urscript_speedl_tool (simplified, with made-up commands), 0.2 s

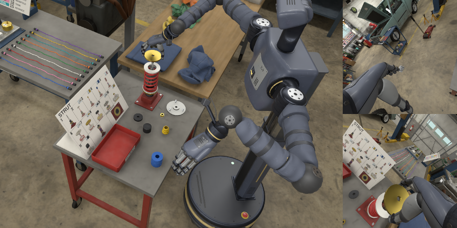R 37 1163 1399, 0 100 0, -98 0 21, 85, tips 16 -2 124, 24 98 125, 6 98 125, -10 42 57, -22 42 51. L 172 961 626, 0 100 0, 87 0 50, 96, tips 15 12 123, 21 -106 124, 4 -106 125, -13 -107 122, -28 -104 102. Base. Camera 1512, 9 76 65, 99 -11 0

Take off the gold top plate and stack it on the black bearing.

right: speedl(in_tool([0.075, 0.012, -0.093, 0.00, 0.00, 0.00]), a=5)
right: rq_move(67)
right: set_thumb([0.000, 0.000, 0.000])
right: set_index([0.000, 0.000, 0.000])
right: set_middle([0.000, 0.000, 0.000])
right: set_ring([0.000, 0.000, 0.000])
right: set_little([0.000, 0.000, 0.000])
left: speedl(in_tool([0.000, 0.000, 0.000, 0.00, 0.00, 0.00]), a=5)
left: rq_move(0)
left: set_thumb([0.000, 0.000, 0.000])
left: set_index([0.000, 0.000, 0.000])
left: set_middle([0.000, 0.000, 0.000])
left: set_ring([0.000, 0.000, 0.000])
left: set_little([0.000, 0.000, 0.000])
set_base([0.000, 0.000, 0.00])
